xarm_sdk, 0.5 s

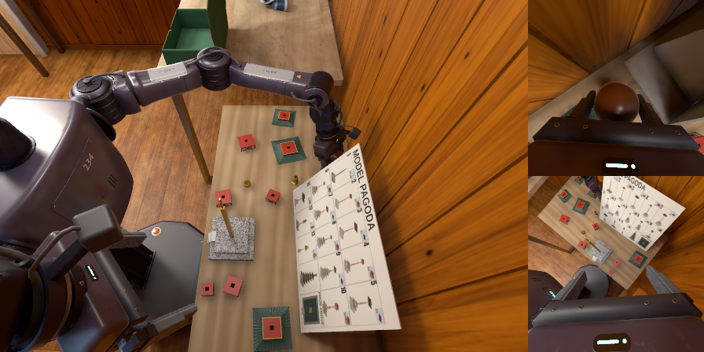R 385 -183 467, 30 35 -89, 73 -68 -2, 110. L 709 280 69, 31 -23 -92, -58 -82 0, 73. Base. Camera 527 -243 819, -5 52 -85, 100 9 -1
right.set_servo_cartesian([384.8, -183.1, 466.6, -178.5, -27.3, 46.3])
right.set_gripper_position(850)
left.set_servo_cartesian([709.3, 279.7, 68.8, 179.7, -22.9, -35.2])
left.set_gripper_position(562)
base.move(0.0, 0.0, 0.0)

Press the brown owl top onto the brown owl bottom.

right.set_servo_cartesian([381.9, -183.4, 467.5, -178.6, -27.4, 46.4])
left.set_servo_cartesian([707.5, 279.9, 72.5, 179.8, -23.1, -35.2])
left.set_gripper_position(438)
base.move(-0.2, 0.1, 0.0)
